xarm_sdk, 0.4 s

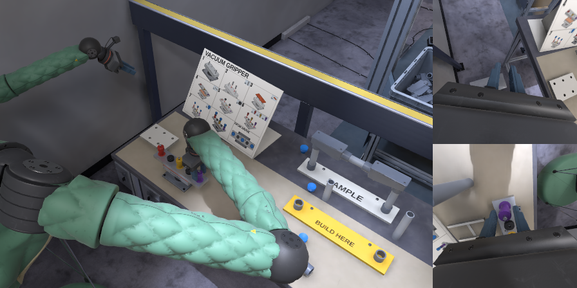R 576 -320 103, 0 0 -100, -98 19 0, 34. L 898 221 158, 55 -45 -70, -62 -78 1, 19. Camera -143 -794 1153, 60 34 -72, 49 -87 0
right.set_servo_cartesian([576.1, -319.8, 102.8, 179.8, 0.0, -101.2])
right.set_gripper_position(266)
left.set_servo_cartesian([897.7, 220.6, 157.8, 179.5, -45.6, -38.3])
left.set_gripper_position(150)

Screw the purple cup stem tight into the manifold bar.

right.set_servo_cartesian([576.2, -320.0, 102.3, 179.8, 0.1, -57.5])
left.set_servo_cartesian([897.6, 220.6, 157.7, 179.5, -45.6, -38.3])
